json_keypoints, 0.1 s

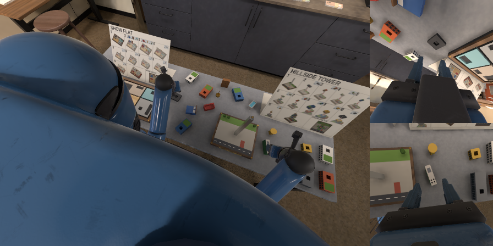R 449 -241 132, 50 -3 -87, 28 -94 20, 54. L 449 363 134, 47 18 -86, -62 77 -17, 42. Base. Head 35 66. Camera 79 34 771, 33 23 -91, 57 -82 0
{"right": {"points": [389.2, -236.7, 235.6, 438.7, -205.9, 124.4, 459.1, -275.6, 138.9]}, "left": {"points": [392.5, 341.2, 237.5, 429.4, 387.1, 128.4, 467.8, 339.7, 139.0]}, "base": [0.0, 0.0, 0.000], "head": [0.606, 1.152]}

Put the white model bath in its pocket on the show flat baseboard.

{"right": {"points": [389.3, -236.7, 215.4, 438.8, -205.9, 104.2, 459.2, -275.6, 118.6]}, "left": {"points": [392.6, 341.2, 218.2, 429.5, 387.1, 109.1, 467.9, 339.7, 119.7]}}
